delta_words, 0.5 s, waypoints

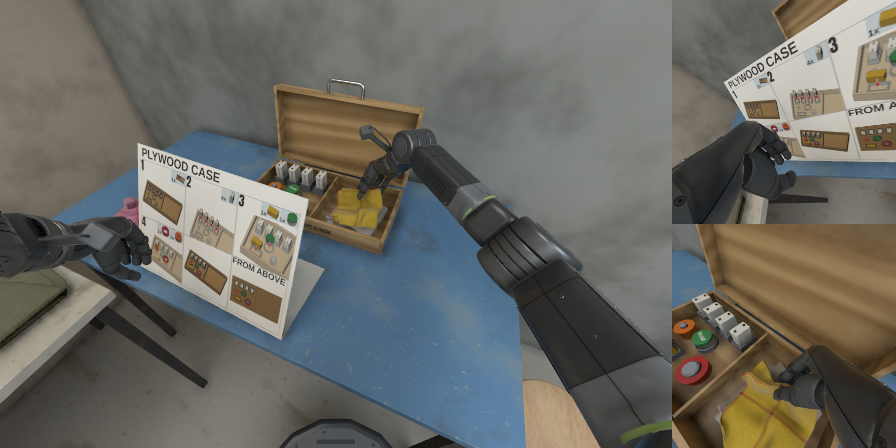R 71 485 580, -45 87 -18, 7 23 97, 0, tips 15 40 126, 21 54 127, 3 55 127, -13 47 122, -28 49 109. L -341 384 264, 0 100 0, 8 0 -100, 17, tips 15 -31 124, 21 -63 125, 4 -62 125, -13 -63 122, -28 -65 109. Base. Head 0 42. Camera 560, 0 72 69, 100 0 0

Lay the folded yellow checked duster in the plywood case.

R right 7 down 19 away 14 tipaway 5 tipright 2t503531487i498483493m501490495r500500500l500500500 L right 0 open 1t500501500i500499499m500499500r500501500l500501500 B500500500 E500500
